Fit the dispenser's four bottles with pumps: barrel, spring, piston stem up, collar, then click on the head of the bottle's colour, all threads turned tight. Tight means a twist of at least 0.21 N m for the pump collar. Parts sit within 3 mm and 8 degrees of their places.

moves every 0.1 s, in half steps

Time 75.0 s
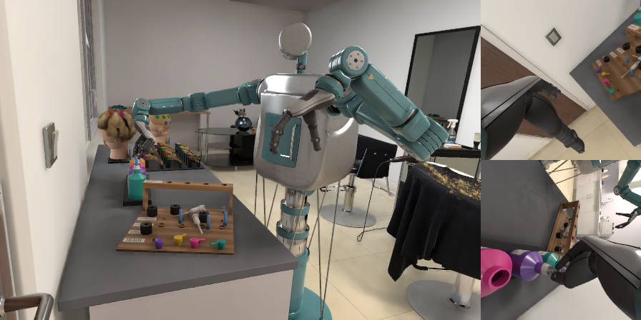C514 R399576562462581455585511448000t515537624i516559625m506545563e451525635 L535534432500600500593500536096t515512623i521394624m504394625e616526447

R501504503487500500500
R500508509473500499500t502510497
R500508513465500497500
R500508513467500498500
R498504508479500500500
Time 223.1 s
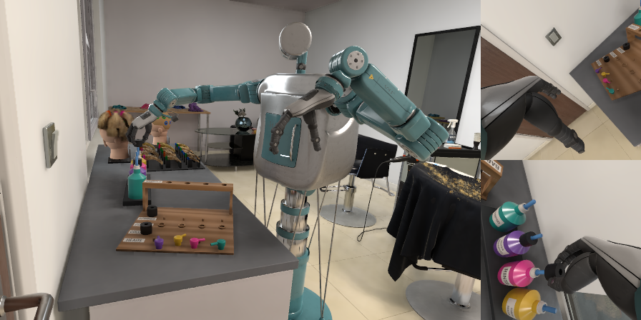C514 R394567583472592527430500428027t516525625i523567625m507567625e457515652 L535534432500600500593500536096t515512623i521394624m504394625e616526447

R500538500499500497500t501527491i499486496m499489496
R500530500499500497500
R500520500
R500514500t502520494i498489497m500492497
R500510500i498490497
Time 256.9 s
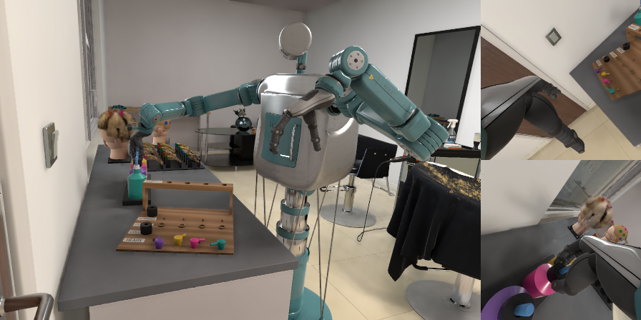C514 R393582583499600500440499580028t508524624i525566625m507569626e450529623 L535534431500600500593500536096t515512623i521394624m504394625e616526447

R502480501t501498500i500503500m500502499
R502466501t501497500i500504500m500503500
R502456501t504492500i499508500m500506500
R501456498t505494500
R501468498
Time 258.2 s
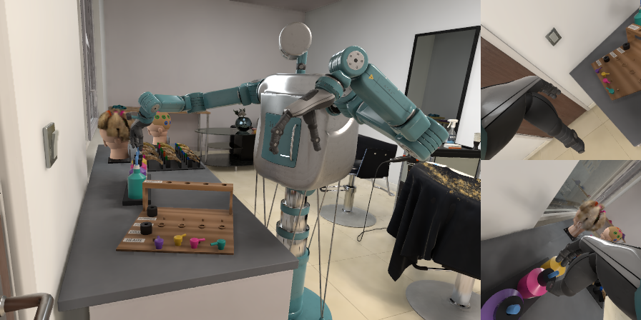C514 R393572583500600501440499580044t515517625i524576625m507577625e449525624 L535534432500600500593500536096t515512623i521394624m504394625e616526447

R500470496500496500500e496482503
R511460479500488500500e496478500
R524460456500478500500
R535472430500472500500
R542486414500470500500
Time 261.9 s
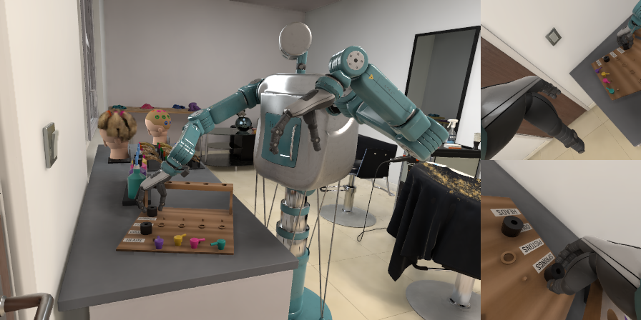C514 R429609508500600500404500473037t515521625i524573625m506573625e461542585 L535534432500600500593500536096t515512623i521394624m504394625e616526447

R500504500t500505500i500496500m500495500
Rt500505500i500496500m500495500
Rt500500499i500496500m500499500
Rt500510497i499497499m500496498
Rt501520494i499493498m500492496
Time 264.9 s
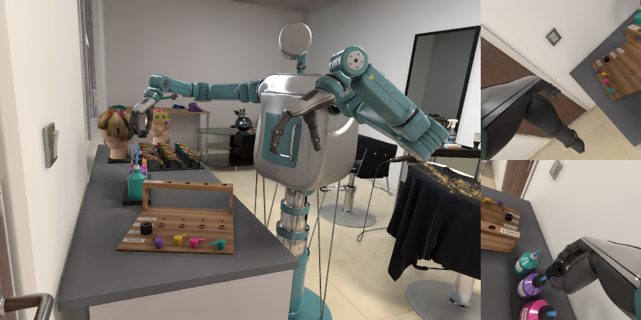C514 R403552568500600498447498415027t515527624i524569625m505569625e454513648 L535534432500600500593500536096t515512623i521394624m504394625e616526447

R457516597502474501500
R458524595502476501500
R458528595501476498500
R459530594501476498500
R460530587500476500500e497502496
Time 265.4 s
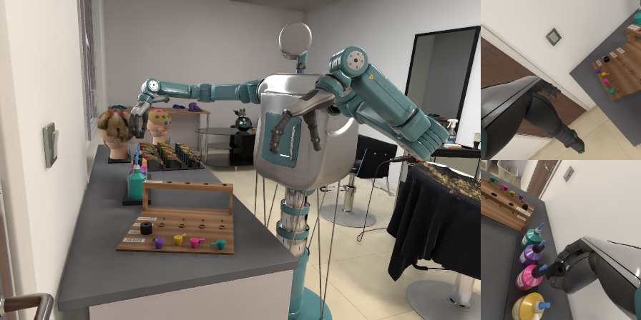C514 R392559594501600498467499406027t515527624i524569625m505569625e458514655 L535533432500600500593500536096t515512623i521394624m504394625e616526447

R465528579502478501500i498487496m501488496
R475522555501486503500
R487520529502492501500
R495512513
R498504504
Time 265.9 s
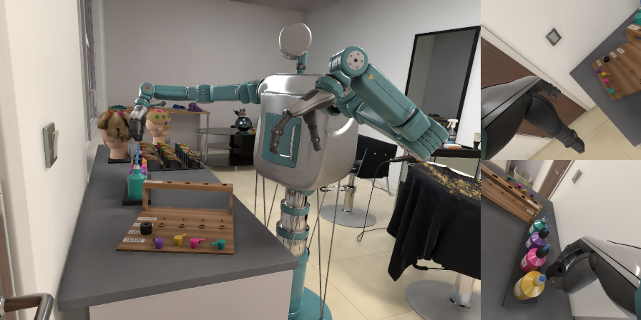C514 R388564605501600499476499403027t515527624i524568625m507569625e457515652 L535533432500600500593500536096t515512623i521394624m504394625e616526447

hold
hold
hold
R501514498
R501528498
R500538500497500501500
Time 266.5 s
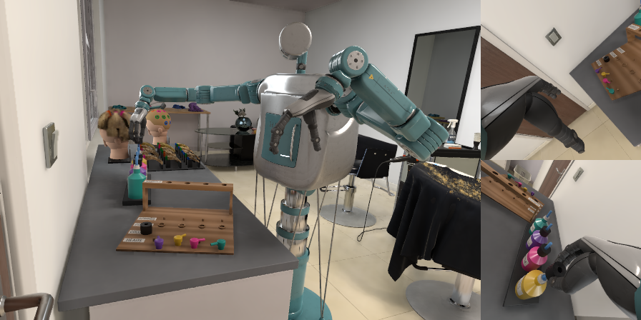C514 R388568604501600499476499403027t515527624i524568625m507569625e457516652 L535534432500600500593500536096t515512623i521394624m504394625e616526447

R500538500
R500530500
R501518498
R500512500
R500512500
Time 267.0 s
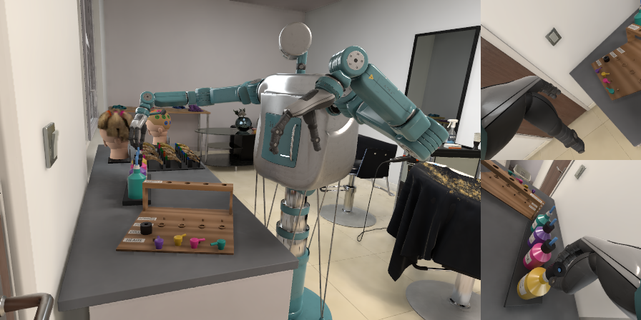C514 R388574604500600498476498403027t515527624i524568625m507569625e457519652 L535534432500600500593500536096t515512623i521394624m504394625e616526447

hold
hold
hold
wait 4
R502508501
R501520503503500499500
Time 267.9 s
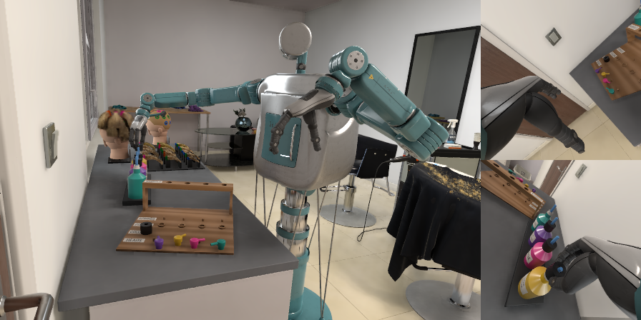C514 R388576605500600498476498403027t515527624i524568625m507569625e457519652 L535534432500600500593500536096t515512623i521394624m504394625e616526447

R501524503504500500500
R500522500504506502500
R500514500502536501500
R501510503503568499500
R501502503500580500500
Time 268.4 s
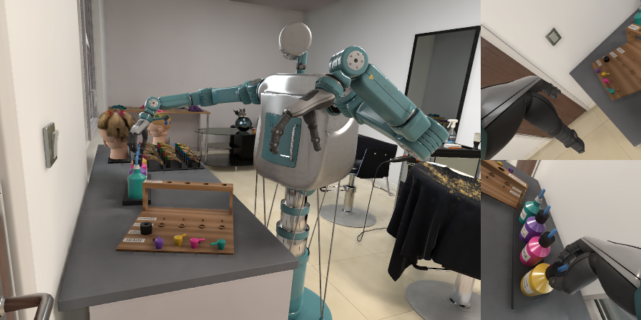C514 R388580605500600501446501416027t515527624i524568625m507569625e460519657 L535534431500600500593500536096t515512623i521394624m504394625e616526447

R501500503499576502500
R501502503500572500500
R499502502500572500500
R499502502500574500500
R499500502500578500500e490500488
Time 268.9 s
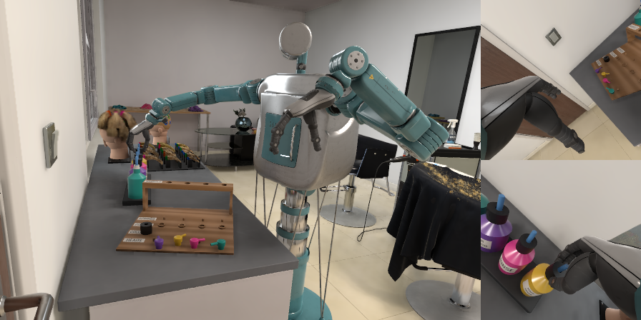C514 R388580605500600500405500469027t515527624i524568625m507569625e463516661 L535534431500600500593500536096t515512623i521394624m504394625e616526447

R499502502500588500500
R499502502500598500500
R499500502500604500500
R498500504500606500500
R498500504502604501500e463520417
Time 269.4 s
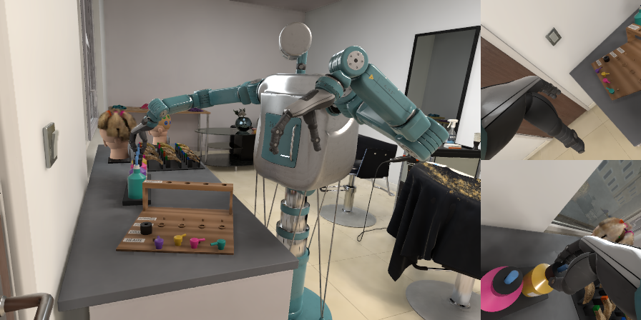C514 R388580605500600500417500556027t515526624i524568625m507568625e456520649 L535534431500600500593500536096t515512623i521394624m504394625e616526447

R499500502502604501500
R500500500500602500500
R500500500500600500500
R500500500500594500500
R499500502502588501500
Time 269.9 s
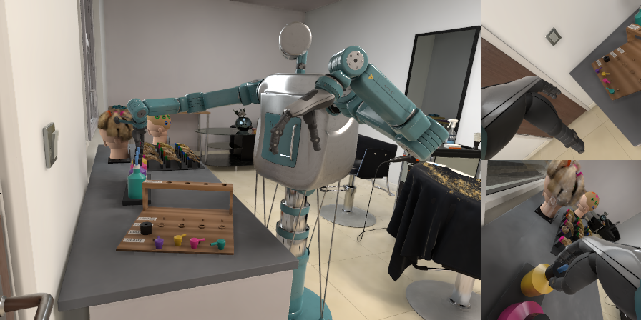C514 R388580605500600500494500600027t514526624i524567625m507568625e449525624 L534534432500600500593500536096t515512623i521394624m504394625e616526447

R502500501502562501500t502513497i499494498m499494498
Rt501500500i500500501m500499500
R500498500500500500500t500499500i500501500m500501500
R500500500500490500500t499499500i500501500m501502500
R498500499500470500500t499499500i500502500m500502500e499498540
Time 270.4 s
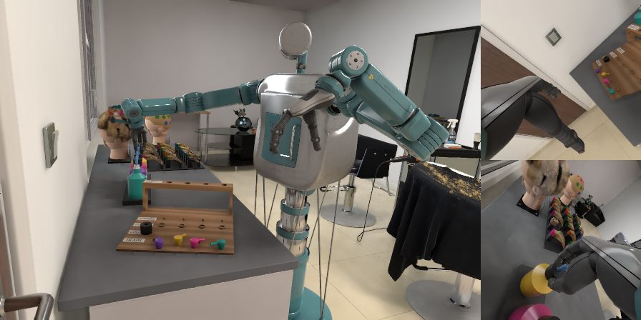C514 R388580604499600500508500600032t515524624i524570625m507570625e448525615 L535534432500600500593500536096t515512623i521394624m504394625e616526447

R500500500500436500500t499498500i500502500m500502500
R500500500500410500500t500493500i500507500m500506500
R501500503499400497500t500494500m500506500
R500500500499396497500i500504500m500504500
R501500498500394500500i499500500m500501500e529476597
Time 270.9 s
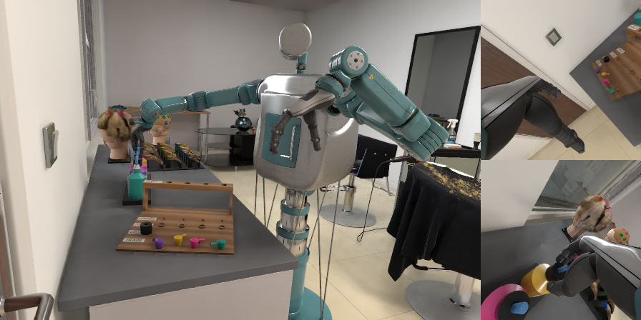C514 R388580604500600501430500571044t515518624i524577625m507577625e452523639 L535534432500600500593500536096t515512623i521394624m504394625e616526447

R501500498500394500500i500499500
R500500500498396499500
R500500500498398499500
R500500500498400499500
R500498500498404499500
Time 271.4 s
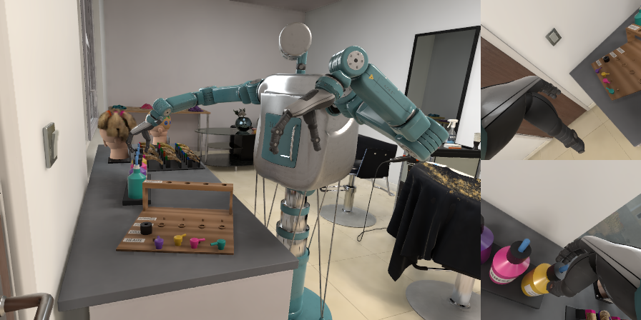C514 R389580604500600501401501484044t515517624i524576625m507577625e461517659 L535534432500600500593500536096t515512623i521394624m504394625e616526447

R497498501498416499500
R496498500498426499500
R497500501498430499500
R497500501499430502500
R497500501499430502500
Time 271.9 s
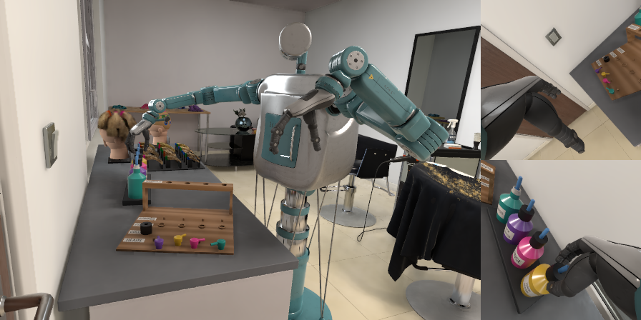C514 R388580605500600501433500425044t515517624i524576625m507577625e463516660 L535534432500600500593500536096t515512623i521394624m504394625e616526447

R500500500500432500500t501503500i500497500m500497500
R502500496500446500500t501505500i500495500m500495500e480508469
R502500496500464500500m500495500
Rt500504500i500495500m500495500
R500500500500496500500t500504500i500495500m500495500
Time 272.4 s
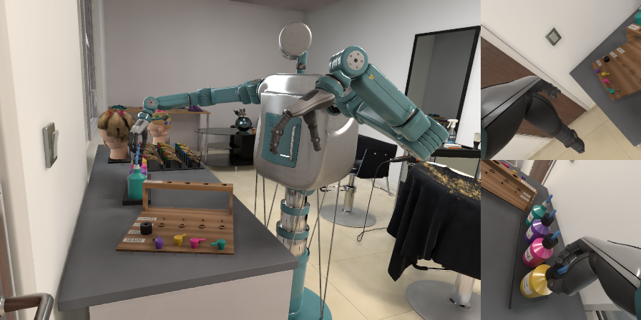C514 R388580604500600500463500407035t515522624i524571625m507571625e459519654 L535534432500600500593500536096t515512623i521394624m504394625e616526447

Rt500499500i500495500m500495500
Ri500495500m500495500
Rt500502500i499500500m500499500
Rt501513498i499497499m500496498
R501500503500518500500t502523494i499492497m499492496
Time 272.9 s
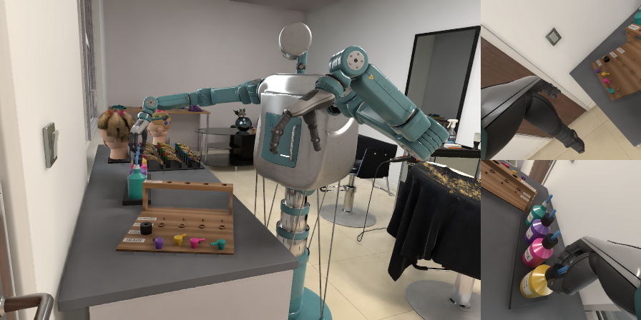C514 R388580604500600500461500408029t516523624i524567625m507567625e459519654 L535534432500600500593500536096t515512623i521394624m504394625e616526447

R499500502500548500500t502527491i499488496m499489495
R499500502500570500500t502525492
R499500502500574500500t501523493i498489497
R500500500500572500500t501524493i498488497m500487496
R500500500500570500500m500487495
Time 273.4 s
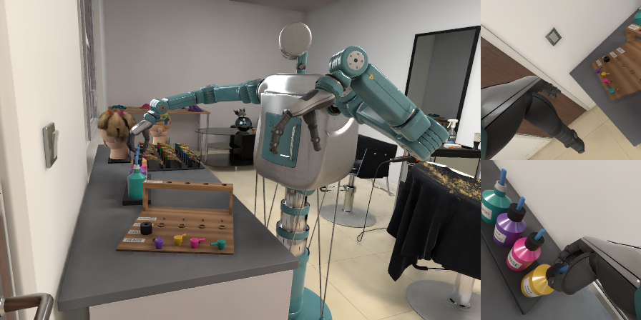C514 R388580604500600501415501447027t515525624i524566625m506568625e463515661 L535534432500600500593500536096t515512623i521394624m504394625e616526447

R500500500500576500500
R500502500500586500500t502524492
R500500500499594502500
R500500500499602502500
R500500500500610500500
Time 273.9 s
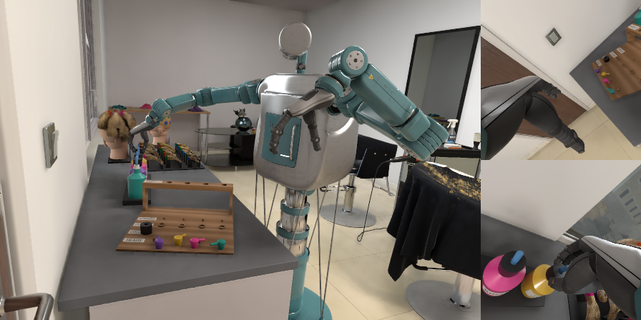C514 R388580604499600500404500527027t515526624i525566625m506568625e459518655 L535534432500600500593500536096t515512623i521394624m504394625e616526447

R502500501501614498500
R502502501501614498500
R502500501500614500500e464516394
R503500499500612500500
R503500499501602498500
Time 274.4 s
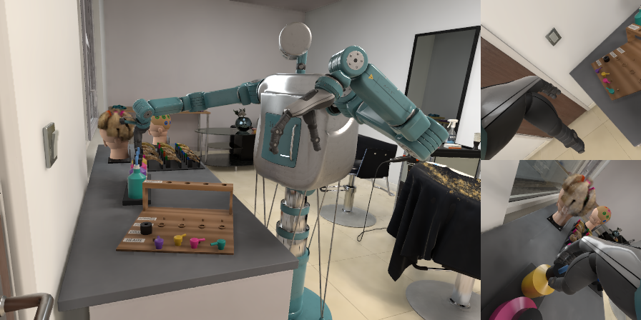C514 R387580605499600500474500597027t515526624i525566625m506568625e450524631 L534534432500600500593500536096t515512623i521394624m504394625e616526447

R503500499501590498500
R504500497501570498500t501515496i498492498m500492497
Rt500503500i500499500m500498500
R504500497500504500500t500499500i500501500m500501500
R504500497500492500500t500499500i500501500m500501500
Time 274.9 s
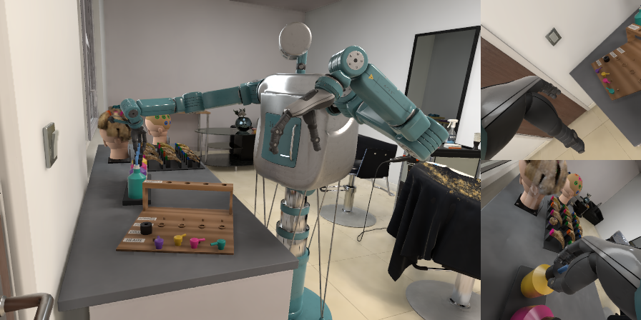C514 R388580605499600501512499599030t516524624i525568626m507569626e448524614 L535533432500600500593500536096t515512623i521394624m504394625e616526447

R501500498498476499500t500499500i500501500m500502500
R501500498498444499500t499498500i500502500m500502500
R500500500500416500500t499493500i499508500m500507500e509496598
R500502500501402498500t499494500i499508499m500507499
R502502501499396497500i499505499m500505499
